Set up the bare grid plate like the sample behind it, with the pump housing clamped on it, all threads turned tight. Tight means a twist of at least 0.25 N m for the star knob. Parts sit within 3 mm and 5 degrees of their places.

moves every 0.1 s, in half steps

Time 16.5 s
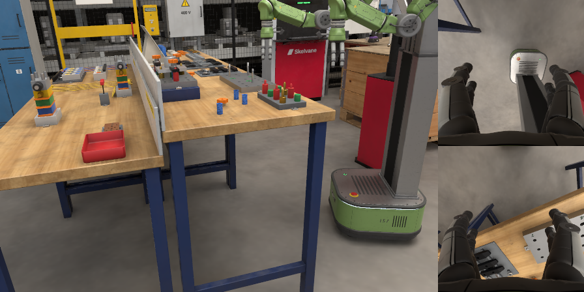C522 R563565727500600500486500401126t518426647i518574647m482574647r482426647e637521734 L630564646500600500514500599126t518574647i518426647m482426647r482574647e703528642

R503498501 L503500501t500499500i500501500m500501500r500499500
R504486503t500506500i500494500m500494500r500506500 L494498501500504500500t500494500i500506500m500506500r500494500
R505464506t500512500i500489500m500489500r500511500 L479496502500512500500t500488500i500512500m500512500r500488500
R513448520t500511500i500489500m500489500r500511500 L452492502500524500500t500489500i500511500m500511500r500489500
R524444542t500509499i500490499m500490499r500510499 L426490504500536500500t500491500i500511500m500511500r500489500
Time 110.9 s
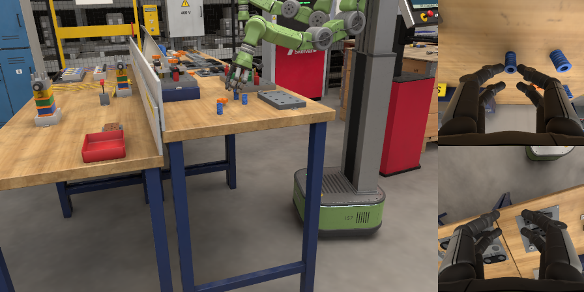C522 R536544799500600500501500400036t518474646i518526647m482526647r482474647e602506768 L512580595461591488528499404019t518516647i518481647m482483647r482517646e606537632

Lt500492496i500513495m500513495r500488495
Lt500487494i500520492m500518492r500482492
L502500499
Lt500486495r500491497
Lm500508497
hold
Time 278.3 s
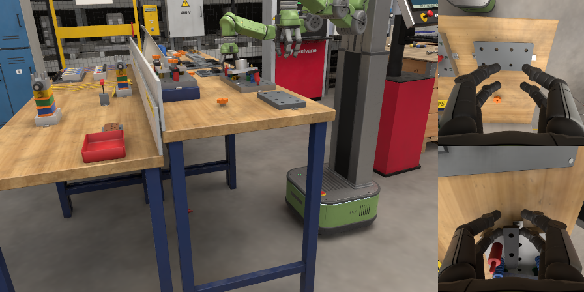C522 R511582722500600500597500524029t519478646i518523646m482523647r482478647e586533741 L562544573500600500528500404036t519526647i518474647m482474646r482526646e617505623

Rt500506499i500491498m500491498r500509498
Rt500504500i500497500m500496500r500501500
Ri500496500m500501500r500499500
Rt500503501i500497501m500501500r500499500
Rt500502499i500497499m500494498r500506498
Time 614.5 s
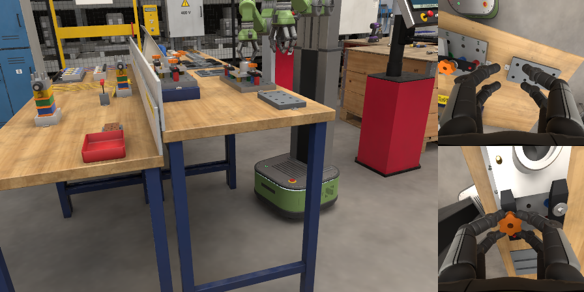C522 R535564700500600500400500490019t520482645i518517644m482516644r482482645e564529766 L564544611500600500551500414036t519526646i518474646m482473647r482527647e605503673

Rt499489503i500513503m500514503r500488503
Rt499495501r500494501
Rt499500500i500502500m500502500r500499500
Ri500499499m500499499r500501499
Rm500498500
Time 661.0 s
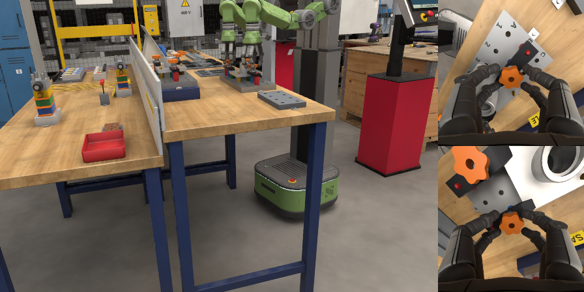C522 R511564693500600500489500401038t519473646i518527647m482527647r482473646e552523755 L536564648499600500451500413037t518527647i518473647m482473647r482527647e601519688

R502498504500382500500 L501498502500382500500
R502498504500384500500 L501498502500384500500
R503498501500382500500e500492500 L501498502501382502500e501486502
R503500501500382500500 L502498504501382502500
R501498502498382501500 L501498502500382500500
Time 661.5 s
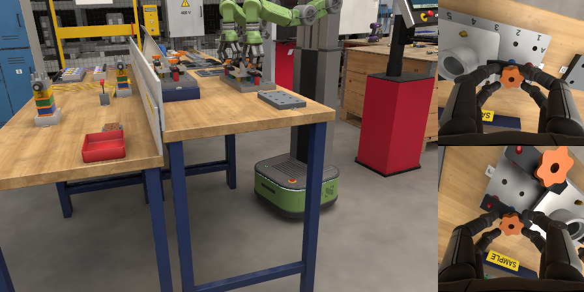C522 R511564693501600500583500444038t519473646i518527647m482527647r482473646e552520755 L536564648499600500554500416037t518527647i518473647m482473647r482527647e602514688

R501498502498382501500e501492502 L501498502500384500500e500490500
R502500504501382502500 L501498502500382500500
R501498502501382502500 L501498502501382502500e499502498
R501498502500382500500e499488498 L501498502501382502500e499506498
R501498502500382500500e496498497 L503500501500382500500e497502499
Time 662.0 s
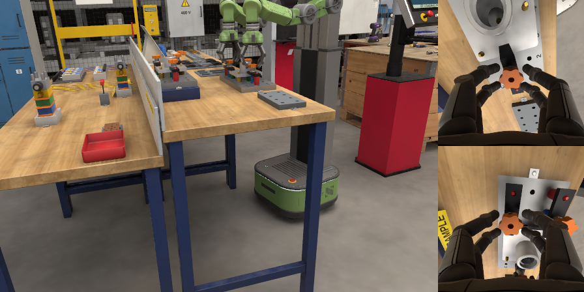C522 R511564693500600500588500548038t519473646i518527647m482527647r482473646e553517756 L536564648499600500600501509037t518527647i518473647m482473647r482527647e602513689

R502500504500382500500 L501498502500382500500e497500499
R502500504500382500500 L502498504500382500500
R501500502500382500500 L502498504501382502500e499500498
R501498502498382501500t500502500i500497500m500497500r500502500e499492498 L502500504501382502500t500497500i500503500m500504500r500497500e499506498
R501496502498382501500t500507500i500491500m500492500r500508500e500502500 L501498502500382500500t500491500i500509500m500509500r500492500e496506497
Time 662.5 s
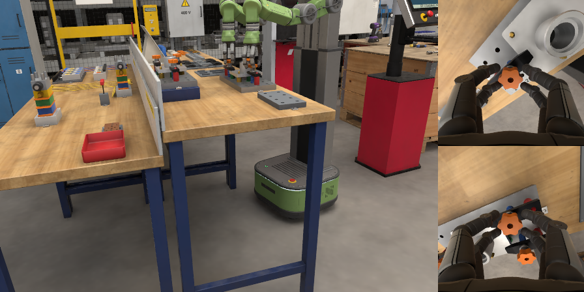C522 R511564693500600500498500600035t519474646i518525647m482525647r482474646e553514756 L536564648499600500538500593034t518525647i518475647m482475647r482525647e602513689

R501498502500390500500t500511500i500489500m500489500r500512500 L501498502500390500500t500496500i500503500m500502500r500497500
R501500502500430500500t500503500i500494499m500494499r500505499 L501498502500430500500t500491497i500514496m500514496r500487496
Rt500510496i500482492m500483493r500518493 L501498502500474500500t500481492i500528487m500530486r500473488
Rt500520490i500468482m500470483r500532483 Lt500474487i500536479m500539478r500464480
Rt500527485i500462475m500463476r500539476 Lt500481491i500528485m500531484r500471486
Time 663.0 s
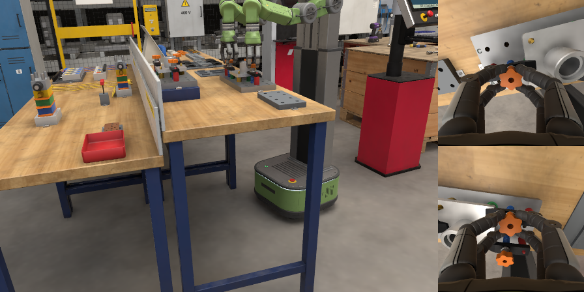C522 R511565693500600500457500591015t519484644i518515644m482514644r482484645e553514757 L536564648500600500497500600012t519514644i518486644m482484645r482516644e602512689

Ri500464478m500466479r500536478 L502496504t499480490i500530483m500533482r500469483
Rt499526486i500462477m500464478r500538477 Lt499478488i500533480m500536478r500465480
Lt499479489i500532481m500535480r500467481
Rt498525487 Lt499485493i500524488m500527487r500475488
R502492504 Lt499486493
R502488504
hold
Lt499484492i500526486m500529485r500473486
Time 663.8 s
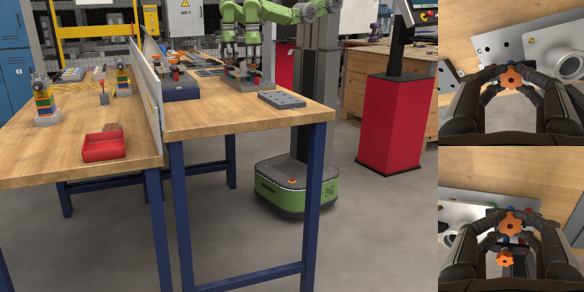C522 R511565693500600500458500591012t520486644i518514645m482513644r482484645e553514757 L536564648500600500497500600012t520514644i518486644m482484645r482516644e602512689

Lt499481490i500530483m500533481r500469483
Lt499482491i500529484m500531483r500470484
R502490504500508500500 L502496504498508501500t499486493i500524488m500527486r500475488
R502490504500548500500 L502496504498548501500t499484492i500526486m500529485r500473486
R502490504498592501500 L502496504500592500500t499485493i500525487m500527486r500474487
R501490502498614501500 L502496504500614500500i500524488r500475488
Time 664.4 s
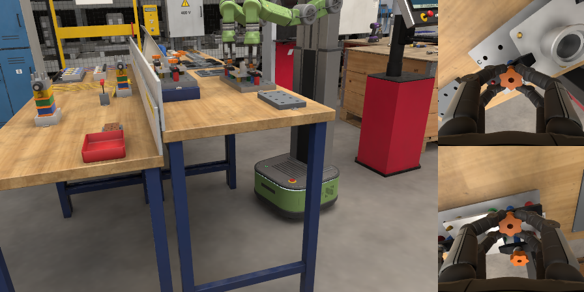C522 R511565693500600500501500600012t520486644i518514645m482513644r482484645e553516757 L536564648500600500541500591012t520514644i518486644m482484645r482516644e602513689

R501490502500616500500 L502496504500618500500t499482491i500528485m500531483r500471485
R501490502500618500500e494502492 L502496504500618500500t499479489i500532481m500534480r500467481e493524495
R499490503500614500500i501463477m501465478r501538477 L502496504500614500500t499477487i500535478m500538476r500464478
R500490504500586500500i501463477m501465479r501537478 L502496504498586501500
R500490504500556500500 L502496504498556501500
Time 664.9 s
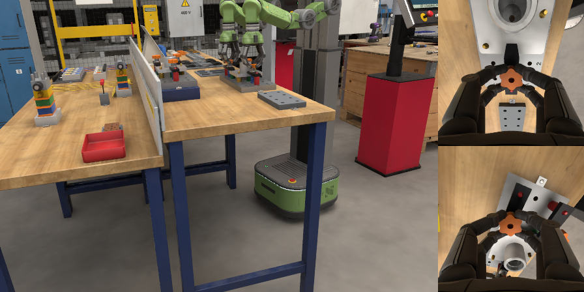C522 R511565693501600500581499559012t520486644i518514645m482513644r482485645e553519756 L536565648499600500598501521011t520513644i518487644m482485645r482515644e601518688

R500490504498542501500 L502494504500542500500
R500490504499540503500t498524487i501464478m501466479r501536479 L502496504500538500500t498480489i500532481m500534480r500467481
R500490504501540502500 L502496504500538500500t499486493i500524487m500526486r500474487
R500490504500538500500t498523487i501465479m501467480r501535479 L502494504500538500500t499484492i500525486m500528485r500473486
R500490504500538500500 L502496504500538500500t499486493i500524488m500526487r500475488
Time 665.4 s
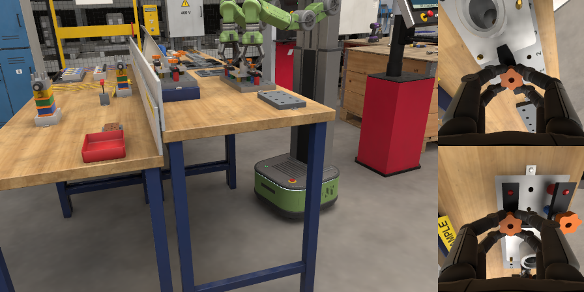C522 R511565693500600500597500526013t519486644i518514645m482513645r482485645e553521756 L536565648500600500599500485011t520514644i518487644m482485645r482516644e601520688

R500490504500540500500t499523488i501466480m501467481r501534480 L502496504498540501500
R500490504500540500500i501466480m501467481r501534480 L502496504498540501500t498484492i500526486m500528485r500472486
R500490504500538500500i501466480m501467481r501534480 L502496504500538500500t498481490i500529483m500532482r500468483
R498490505501538502500i501466480m501468481r501534480 L502496504500538500500t499478488i500533479m500535478r500465479
R498490505501538502500 L501496502500540500500t499479489i500532481m500534480r500466481
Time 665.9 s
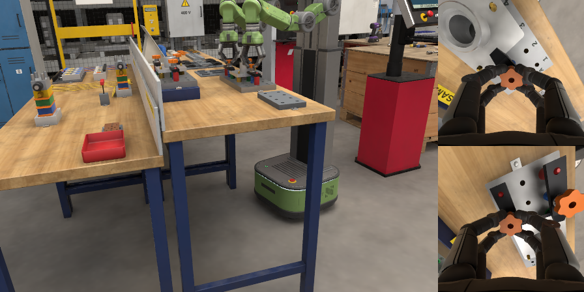C522 R511565692500600500599500490013t520486644i518514645m482513645r482485645e552522755 L536565648499600500587501451011t520514644i518487644m482485645r482516644e601521688

R501490506500540500500t498522489i501466480m501468481r501533481 L501496502500540500500t499478488i500533480m500535478r500465480
R501490506498540501500t498521489i501466481m501468482r501533482 L501496502500538500500t498477487i500534478m500537476r500464478
R499490507501538502500i501467481m501469482r501533482 L501496502498538501500
R501490506501538502500i501468481m501469482r501532482 L501494502498538501500
R501490506500540500500t499520490 L501494502500538500500
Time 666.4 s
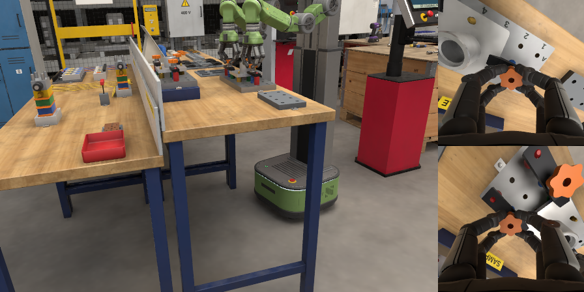C522 R511565692500600500589500455013t519486645i518514645m482514645r482485645e552524755 L536565648499600500564500423011t520513644i518487644m482485645r482515644e601523688

R501490506500544500500i500468482 L501494502500544500500
R501492506500570500500m500470483e495496496 L501494502498572501500e494500496
R501492506500600500500r500531483e496496497 L501494502498600501500e496496497
R501492506500614500500t499519490i500469482e496496497 L501496502498614501500e496494497
R501492506500612500500e496496497 L501494502497612499500e496494497
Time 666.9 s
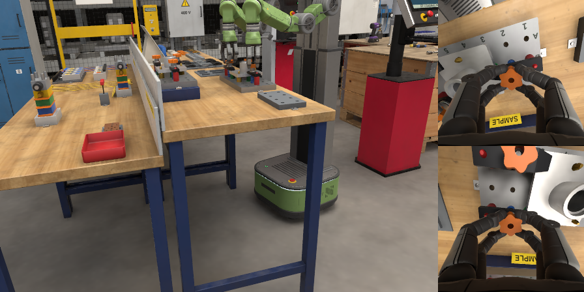C522 R511565692500600500530500405013t520486645i518514645m482514645r482485645e552525755 L537565648499600500489500401010t520513643i518487644m482485645r482515644e601523688

R501490506500588500500e497492499 L499494503497586499500
R501490506500558500500 L499494503500556500500
R501492506500542500500 L499494503500542500500
R501490506500538500500 L499494503498540501500
R501490506500540500500 L499494503498540501500
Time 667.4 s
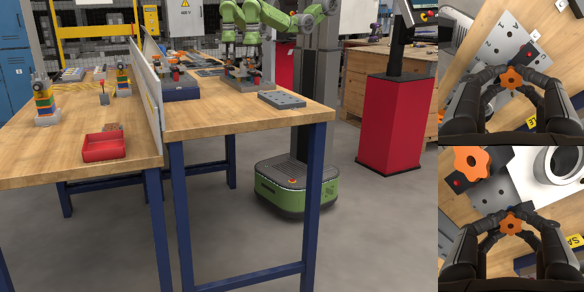C522 R511565692500600500480500402013t520486645i518515645m482514645r482485645e552526754 L537565648500600500442500419010t520513643i518487644m482485645r482515644e600524688

R501492506500544500500e496492497 L499494503498544501500
R503492505500570500500e496490497 L499494503498570501500e496496497
R503490505500596500500e496492497 L499494503500594500500e496494497
R503490505499582498500e497492499 L499494503500582500500
R503492505499556498500 L499494503498556501500
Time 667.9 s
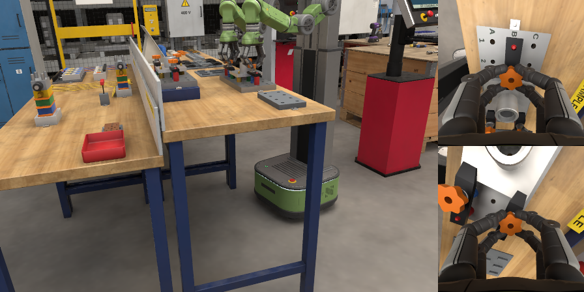C522 R511565692500600500424500434013t520486645i518515645m482513645r482485645e552525755 L537565648500600500405500470010t519513643i518487644m482485645r482515644e600524687

R503490505500542500500 L500494504498542501500
R503490505500540500500 L500494504498540501500
R503490505500540500500 L500494504498540501500
R503490505500538500500t499514493i500476488m500477488r500523488 L500494504500538500500t499478488i500534479m500536477r500465479
R503490505500538500500t500505498i500491497m500492497r500508497 L500494504500538500500t499485493i500525487m500527486r500474487
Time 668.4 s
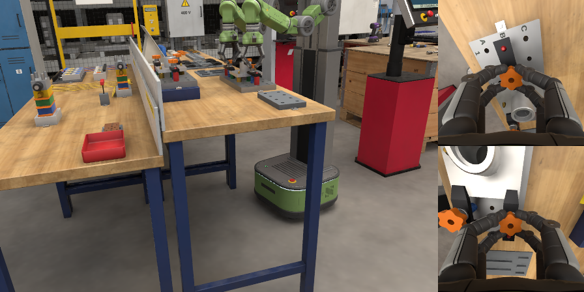C522 R511565693500600500406500466014t520485645i518515646m482514645r482484645e552526754 L537565648500600500400500506010t520513644i518487644m482485645r482515644e600526687

R503492505499538498500t500499500i500501500m500501500r500499500 L500494504498538501500t499501500i500504498m500506497r500494498
R503492505499538498500t500499500m500501500 L500496504498538501500t499512502i500489502m500490501r500509502
R503492505500538500500t500499499i500501499m500501499r500499499 L500496504500540500500t499513503i500487503m500488502r500511503
R502494504500538500500t500498499i500501499m500501499r500499499 L500496504500540500500t499513503i500486503m500488502r500512503
R502498504500536500500t499494500i500505499m500506500r500495500 L501498502500536500500t499506501i500491501m500491501r500507501
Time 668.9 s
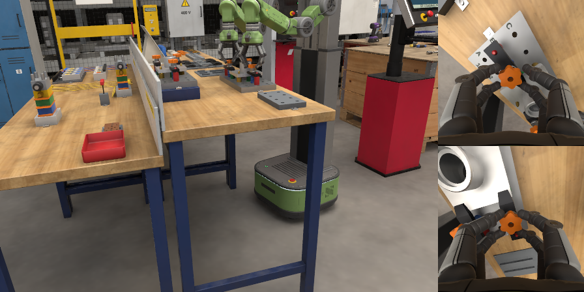C522 R511564693500600500400500501022t520482644i518519646m482518645r482481645e551527754 L536564648500600500409500542039t519528647i518473647m482473647r482527647e599527687

R502498504500524500500t499490502i500508500m500509501r500492501 L501500502500522500500t500501500i500498500m500498500r500501500
Rt498490502i500509500m500509501r500491501 Lt500498500i500501500m500501500
R502500504t499496501m500505501r500495501 Lt500498500i500502500m500503500
Ri500502500 Lm500502500
Ri500499501
Rt500501500r500501500
hold
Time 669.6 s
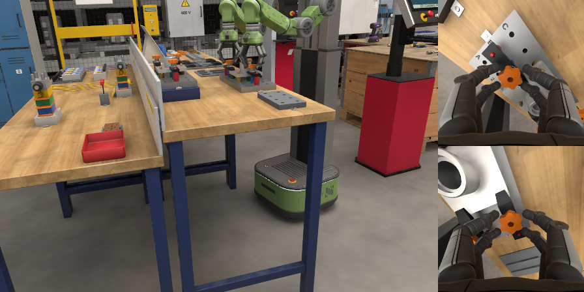C522 R511564693500600500400500508038t518473646i518527647m482527647r482473647e551528753 L536564648500600500412500547038t518527647i518473647m482473647r482527647e599528687

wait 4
R501502502
hold
hold
hold
R502498504500452500500 L502498504500452500500
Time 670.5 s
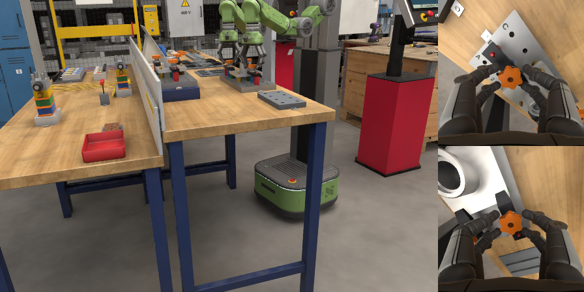C522 R511564693500600500400500508037t518474646i518527647m482527647r482474647e551528753 L536564648500600500412500547038t518527647i518473647m482473647r482527647e599528687

R502498504500402500500 L502498504500404500500
R502498504500384500500 L504498503500384500500
R501500502500382500500 L503498501500382500500
R501500502500382500500 L501498502500382500500
R501498502500382500500 L501498502498382501500
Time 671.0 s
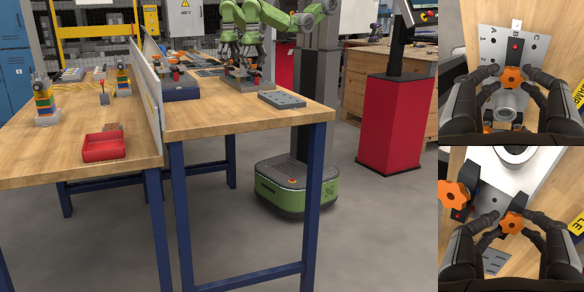C522 R511565693500600500439500421037t518474646i518527647m482527647r482474647e552525754 L537564648500600500413500451038t518527647i518473647m482473647r482527647e600523687

R501498502500382500500 L501498502498382501500
R501498502500382500500 L501498502501382502500
R503498501498382501500 L501498502501384502500
R502498504498384501500 L501498502500384500500
R502498504500384500500 L502498504500382500500
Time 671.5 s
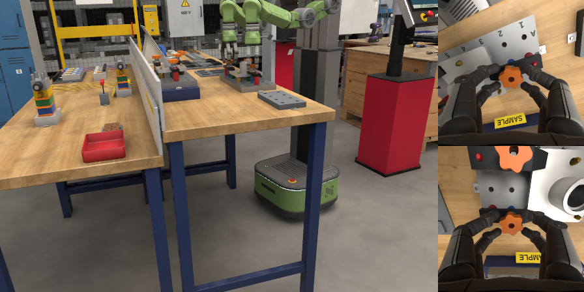C522 R511564693500600500542500409037t518474646i518527647m482527647r482474647e552521756 L536564648500600500503500400038t518527647i518473647m482473647r482527647e601517688

R501498502500382500500 L501498502500382500500
R501498502500382500500e500492500 L501498502501382502500e500486500
R501500502500382500500 L501498502501382502500
R501500502501382502500e499496498 L503498501500382500500e500490500
R501498502501382502500e499500498 L501498502500382500500e499494498
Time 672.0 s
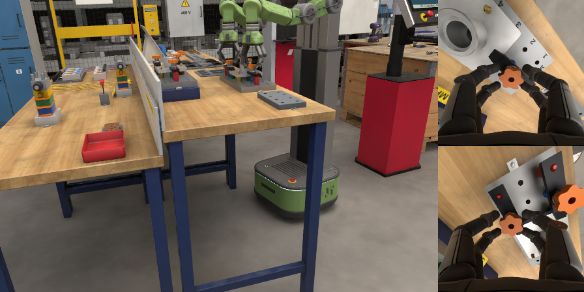C522 R511565693500600500600500495037t518474646i518527647m482527647r482474647e553518756 L536564648500600500590500456038t518527647i518473647m482473647r482527647e602513689

R501498502500382500500 L501498502500382500500e497502499
R501498502500382500500 L501498502501382502500
R502498504500382500500e501490502 L501498502501382502500e500500500
R502498504500382500500e498500501 L504500503500382500500e499506498
R501498502500382500500 L501498502500382500500
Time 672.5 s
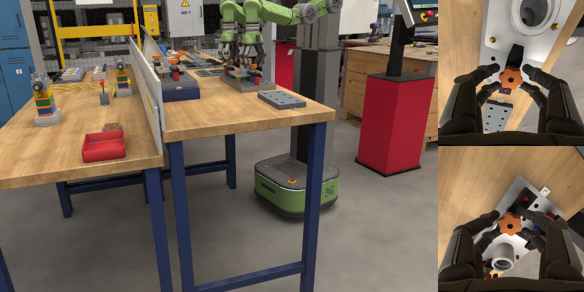C522 R511564693500600500550500587037t518474646i518527647m482527647r482474647e553516756 L537564648500600500580500560038t518527647i518473647m482473647r482527647e602513689

R501498502500382500500t500502500i500497500m500497500r500503500 L501498502500382500500t500497500i500504500m500503500r500496500e497500499
R503500501500382500500t500508500i500491500m500491500r500509500 L501498502500382500500t500491500i500509500m500509500r500491500
R501500502498390501500t500506501i500495500m500494500r500505500 L501498502501390502500t500496499i500503499m500503499r500497499e500504500
R502498504499432498500t500508498i500487496m500487496r500513496 L502498504501432502500t500490497i500514495m500514496r500486495
R502498504500476500500t500517493i500473488m500474488r500527488 L502498504500474500500t500498500i500503500m500502500r500497500
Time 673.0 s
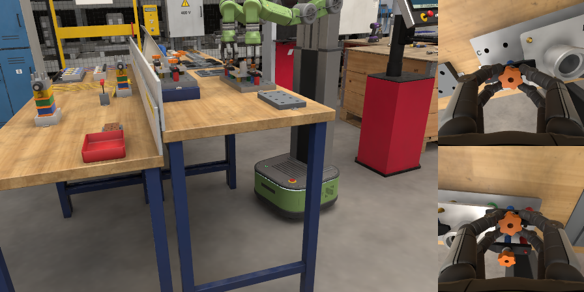C522 R511565693500600500459500591024t519480647i518520647m482518646r482480646e553513757 L536564648499600500499500600023t518520646i518481645m482479646r482519646e602512689

R501498502500496500500t500525487i500463479m500465480r500537480 Lt500501501i500502501m500499501r500497501
Rt500522489i500468482m500472484r500533482 Lt500490497i500512496m500515495r500488496
Rt499520491i500471486m500475488r500529486 Lt500478490i500529485m500533484r500471485
Rt499521491i500470485m500474487r500531484e503450505 Lt500474486i500535479m500538478r500466479
Rt499523489i500466481m500470484r500535481e503450505 Lt500473485i500537478m500540476r500464478
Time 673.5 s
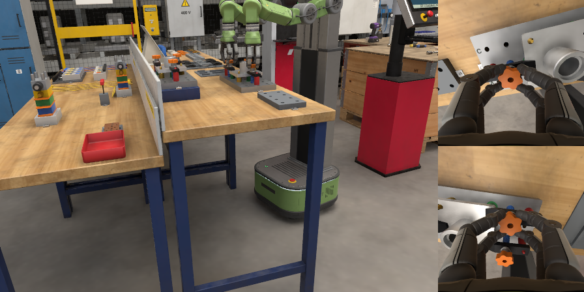C522 R511565693500600500457500590016t519484645i518516645m482513644r482485645e553513757 L536564648500600500497500600016t519517645i518484645m482481646r482515645e602512689

Rt499526486i500462477m500466479r500538477e503450505 Lt499472484i500538476m500541474r500463476
Rt499527485i500460475m500464477r500539475e501450506 Lt499473485i500537477m500541475
Rt499526486i500461477m500466479r500538477 L502494504
Rt499525486i500462477r500537477
Rt498524487i500463478m500468480r500536478
Ri500464479m500468481r500535479
hold
R501496502498526501500t499523488m500469482r500535480 L502494504498528501500
